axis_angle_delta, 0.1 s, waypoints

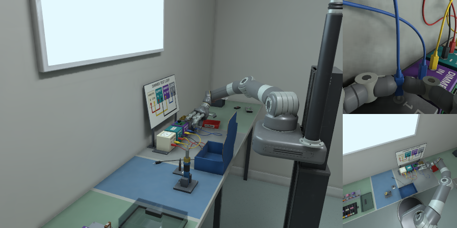R 561 -394 842, 20 73 -65, 9 65 75, 5, tips 0 -16 156, 30 94 176, 0 12 159, -30 107 171. Base. Camera 135 1336 1506, 31 -90 -30, -94 -33 2

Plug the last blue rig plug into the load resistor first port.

position: 0.9 -0.1 0.0; rotation: -0.14 0.54 0.83 0.5; gripper: 0.0; thumb: 0.0 2.0 -1.3; middle: 0.0 -3.3 -2.6; ring: 0.0 0.3 -0.2
base: 0.0 0.0 0.0
